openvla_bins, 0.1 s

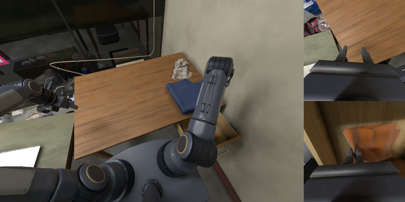R 306 249 805, 15 48 86, 92 -38 5, 8. L -436 31 601, 4 31 95, 99 14 -8, 45. Base. Head -17 57. Camera 1505, 0 -54 -84

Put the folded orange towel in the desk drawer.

126 130 130 128 126 129 12 128 128 128 128 128 128 104 128 128 128 128 128
